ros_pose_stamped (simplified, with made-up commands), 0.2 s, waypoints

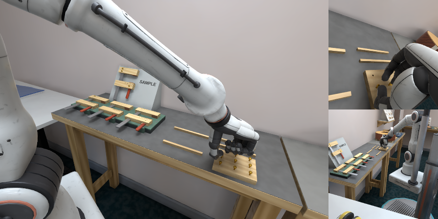R 554 -182 35, 9 -3 -100, 94 -32 9, 2, tips 24 50 155, 26 85 157, 9 62 105, -14 57 94, -30 56 84. Base. Camera 95 -330 392, 65 63 -42, 72 -69 6
pose: {position: {x: 0.5543, y: -0.1817, z: 0.0350}, orientation: {x: 0.811, y: 0.583, z: 0.026, w: 0.037}}
gripper: {position: 0.0023}
thumb: {thumb_x: 0.0245, thumb_y: 0.0500, thumb_z: 0.1550}
index: {index_x: 0.0258, index_y: 0.0854, index_z: 0.1567}
middle: {middle_x: 0.0089, middle_y: 0.0618, middle_z: 0.1054}
ring: {ring_x: -0.0138, ring_y: 0.0568, ring_z: 0.0936}
little: {little_x: -0.0303, little_y: 0.0560, little_z: 0.0841}
base: {forward: 0.0000, left: 0.0000, turn_left: 0.000}

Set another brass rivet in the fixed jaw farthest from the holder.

pose: {position: {x: 0.5553, y: -0.1795, z: 0.0209}, orientation: {x: 0.809, y: 0.585, z: 0.026, w: 0.038}}
gripper: {position: 0.0027}
thumb: {thumb_x: 0.0245, thumb_y: 0.0491, thumb_z: 0.1550}
index: {index_x: 0.0258, index_y: 0.0853, index_z: 0.1567}
middle: {middle_x: 0.0088, middle_y: 0.0619, middle_z: 0.1050}
ring: {ring_x: -0.0139, ring_y: 0.0571, ring_z: 0.0926}
little: {little_x: -0.0302, little_y: 0.0560, little_z: 0.0838}
base: {forward: 0.0000, left: 0.0000, turn_left: 0.001}
